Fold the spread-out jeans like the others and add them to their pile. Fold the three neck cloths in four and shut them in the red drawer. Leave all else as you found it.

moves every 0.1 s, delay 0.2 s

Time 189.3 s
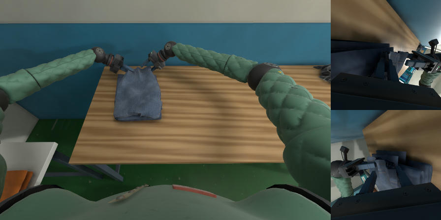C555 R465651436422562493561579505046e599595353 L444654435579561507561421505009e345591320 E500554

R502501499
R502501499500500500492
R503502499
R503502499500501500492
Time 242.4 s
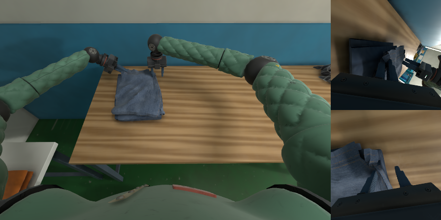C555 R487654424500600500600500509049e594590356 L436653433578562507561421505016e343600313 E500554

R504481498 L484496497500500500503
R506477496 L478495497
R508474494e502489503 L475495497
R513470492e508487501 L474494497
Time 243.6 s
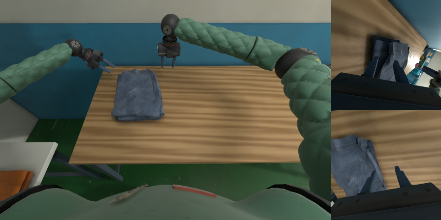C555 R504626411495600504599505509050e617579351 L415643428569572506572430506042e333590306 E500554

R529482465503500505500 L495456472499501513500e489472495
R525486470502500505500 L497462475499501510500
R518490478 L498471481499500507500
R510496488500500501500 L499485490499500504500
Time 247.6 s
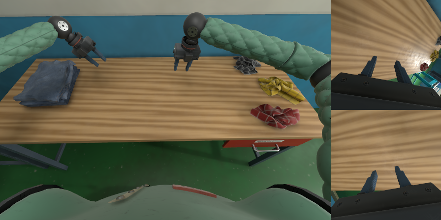C555 R519616394485599509599514509050e638578337 L411621414550586504586450508050e320573300 E500554

B497482500
B498489500
hold
hold
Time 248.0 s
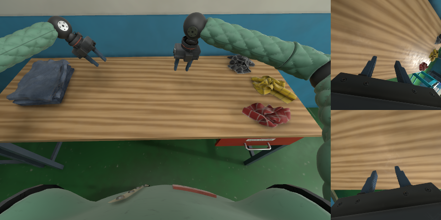C555 R519616394485599509599514509050e640578337 L411621414550587504586450508050e322573299 E500554

hold
hold
hold
hold
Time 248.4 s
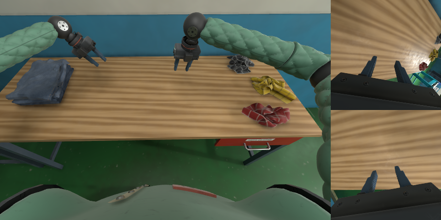C555 R519616393486599509599514509050e642578337 L411621414550586504586450508050e324573299 E500554

hold
hold
hold
R512499496500499500500
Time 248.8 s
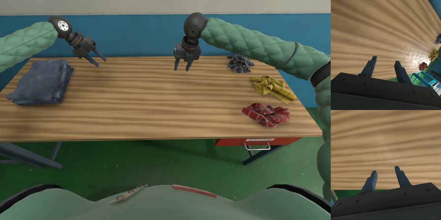C555 R519616393485599509599514509050e641578336 L411621414550586504586450508050e323573299 E500554

R525499492500498499500
R539500488499497498500
R548502486499496498500
R553504485499496498500
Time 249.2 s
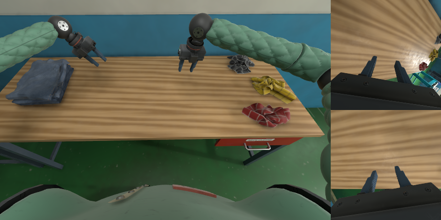C555 R526617391486599508599513511050e646577333 L412621413550586504586450508050e324573299 E500554

R551505485499496498500e530493470
R550506486499496497500
R550507486499496497500
R549507486499496498500
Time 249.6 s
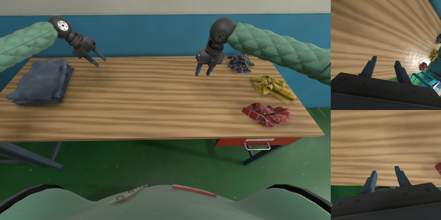C555 R548619386489599506598510517050e660575319 L411621414550586504586450508050e323573299 E500554

R551508486499496497500
R550508486499495497500
R549510486499495498500e520493467
R549511487499495498500e519491467
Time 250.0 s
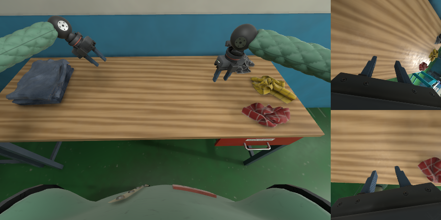C555 R570622380493600504597506523050e673572303 L411621414550586504586450508050e323573299 E500554

R548512487499495498500e516492469
R547515487499495498500
R547517487499495498500
R546519488500495498500
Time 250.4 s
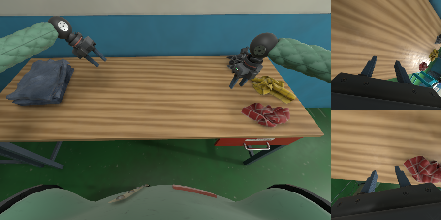C555 R591628375495600502595504531050e682568286 L411621414550586504586450508050e323573300 E500554

R546520488500495498500
R545522487499495498500
R544522488499496498500
R536518491500496498500
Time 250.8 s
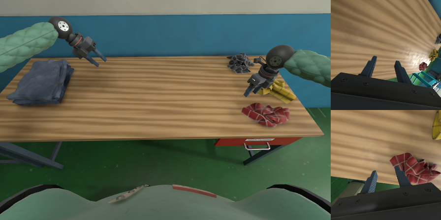C555 R611638370498600501592502538050e688565271 L411621414550586504586450508050e323573300 E500554

R526513493500497499500
R512506496
R503500498
hold
